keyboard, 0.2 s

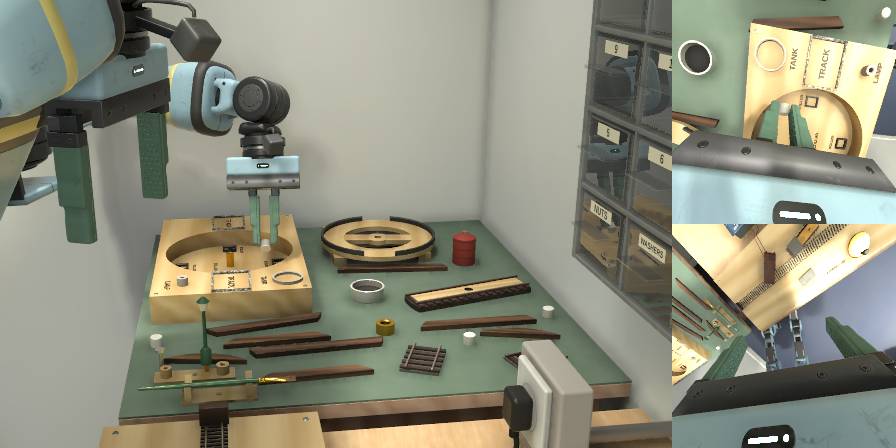R -173 197 658, 0 100 0, -25 0 -97, 110. L -111 429 1252, 2 94 -33, -100 1 -5, 15. Base. Camera 1316, 0 31 95, 100 0 0

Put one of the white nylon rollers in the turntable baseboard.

L> a20 f2 s4 k8 q1 l1 x4
